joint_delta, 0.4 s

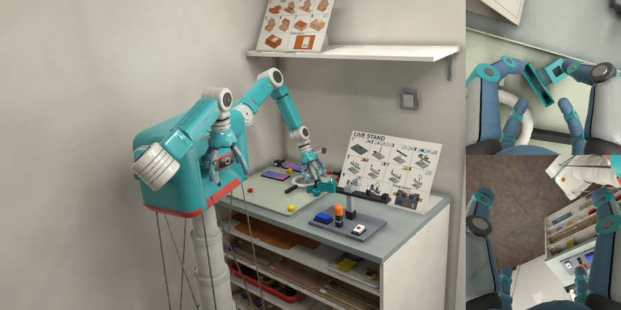R joints 92 66 -44 127 124 -108 1, 285 -209 453, 0 0 -100, 0 100 0, 126, tips 0 -73 123, 72 0 123, 0 72 123, -72 0 123. L joints 29 113 -95 110 0 7 -125, 221 594 85, 37 -10 -92, 67 -65 35, 59, tips 0 36 123, 36 0 123, 0 -36 123, -36 0 123. Torso joints 563. Base. Camera 1040 -1264 961, -53 78 -34, 84 53 -11

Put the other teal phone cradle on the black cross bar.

L474466576429101651592501t500500500i501500500m500500500r500500500 B500500500
